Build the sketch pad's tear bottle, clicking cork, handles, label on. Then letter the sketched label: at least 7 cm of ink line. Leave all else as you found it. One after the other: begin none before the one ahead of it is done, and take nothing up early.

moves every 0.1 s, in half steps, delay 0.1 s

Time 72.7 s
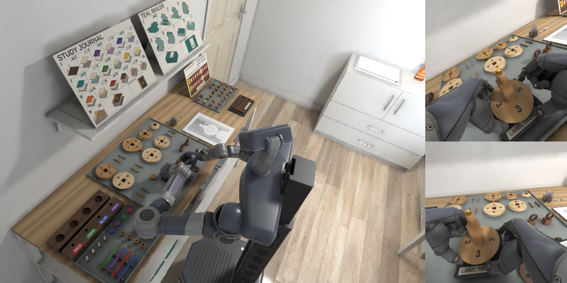C545 R508815509453577458434501575039t514510624i515585625m506543572r490541564l478539558e618803541 L495815496519596522579499438045t515494624i515412625m506456574r490460566l479461559e478759394

Rr500500501 Lt500505500i501496500
Rt500499500i500501500m500500501 Li500494500
Rt500494500i500505500m500500502r500500502l501500501 Li500494500
Rt500491500i500507500m500500502 Li500497500
Ri501507500r500499501 Li500500501
Ri500504500l500500501 Li500501500
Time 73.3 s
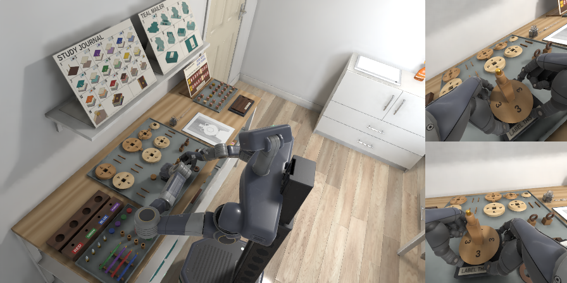C545 R508815509453577458434501575046t514505624i515589625m506543574r490541565l479539559e618803541 L495815496519596522578499438052t515499625i515406625m506456574r490460566l479461559e478759394

hold
hold
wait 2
R501480499t500497500i500503500 L501480499t500503500i500497500
R501458499 L501456499e497472497
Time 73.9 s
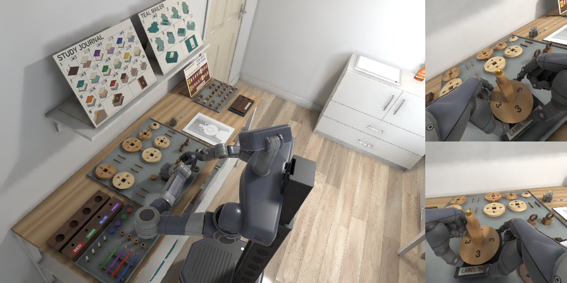C545 R508815509453577458434501575052t515501624i515593625m506543574r490540566l479539560e618803541 L495815496519596522578499438052t515499624i515407625m506456574r490460566l479461559e478759394

R501432499 L500430497
R501410499e427476555 L503408497e501446496
R501398499e412450571 L503396497e504440496
R497396497500498500500e408432570 L497396497e505446497
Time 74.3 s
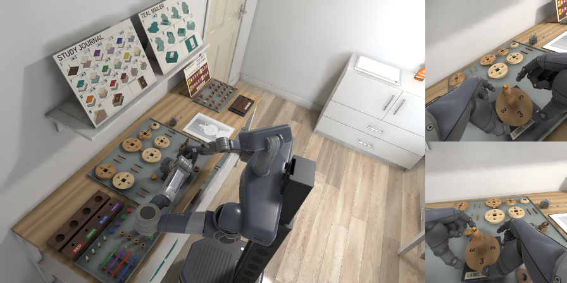C545 R508801510453577458434501575056t515498624i515596625m506543574r490540566l479539560e607801548 L495801496518596522579499438057t515502624i515404625m506456574r490460566l479461559e478751394

R477414493499494501500e411434554 L480414493500498500500e505460488
R451438488497490503500e418448534 L458440484499494501500
R423468484497484503500e424470515 L432470477499488501500
R403492483497478503500e432492501 L413494471499484501500
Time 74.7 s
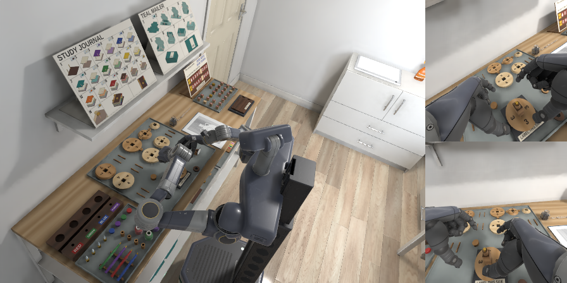C545 R503783509455577455431502572056t515498624i515596625m506543574r490540566l479539560e588788560 L490783494517596522580499440057t515502624i515404625m506456574r490460566l479461559e479741391

R397512483499478504500e440506492 L409514470499484501500
R399524484499478504500e446508489 L413524471497486503500
R404540484499480504500e452514484 L418536472497486503500
R409552485499480504500 L419548473497486503500
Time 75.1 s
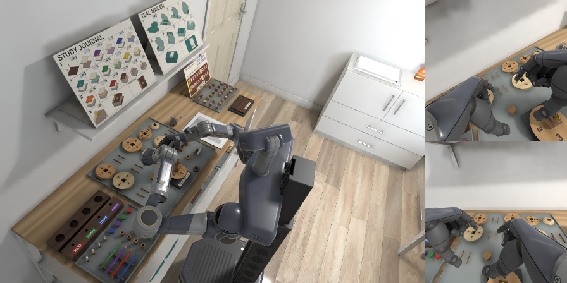C545 R481784505462576447420502560056t515498624i515596625m506543574r490540566l479539560e574786560 L470785488514597522586499449057t515502624i515404625m506456574r490460566l479461559e479743385

R410558486497480503500 L421556475499486501500
R410562486497482503500 L422560473497488503500
R411564485499482504500e455514476 L422560473497488503500e500530494
R413564486499482504500e450506474 L424558474497486503500e499526499
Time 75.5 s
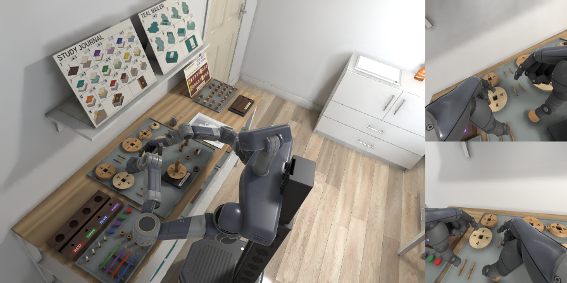C545 R461796501470574440412502547056t515498624i515596625m506543574r490540566l479539560e564790555 L452797483511597521591499458057t515502624i515404625m506456574r490460566l479461559e479750382

R416562489499482504500e447504472 L427554477500486503500e499528504
R423558490499484504500e443502468 L432550480500488503500
R440544492500488503500 L448538483499490501500
R461530495500494503500 L468524488499494501500
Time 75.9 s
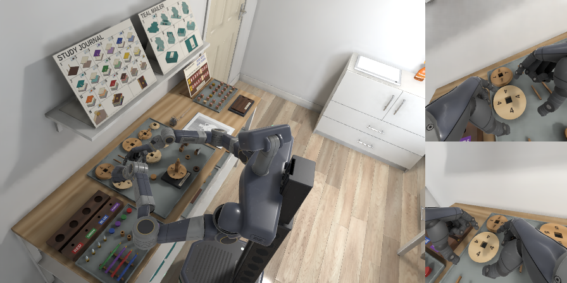C545 R443809498477572435406501533056t515498624i515596625m506543574r490540566l479539560e552791549 L435809478507597521594500467057t515502624i515404625m506456574r490460566l479461559e478756382

R484516499500498503500 L487510494
L497502497
L501498499
R501500501
